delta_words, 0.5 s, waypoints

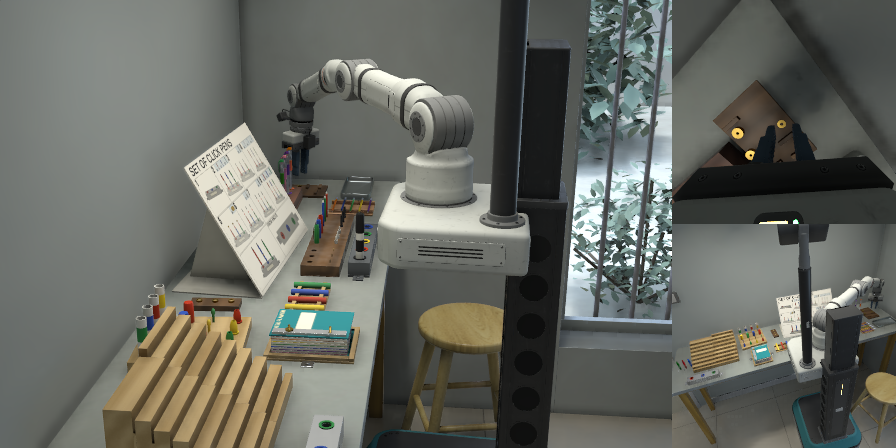R -109 696 2563, -5 100 4, 66 0 75, 24. Base. Camera 1531, 0 32 95, 100 0 0

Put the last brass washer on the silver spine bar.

R left 1 down 38 near 6 tipaway 0 B500500500
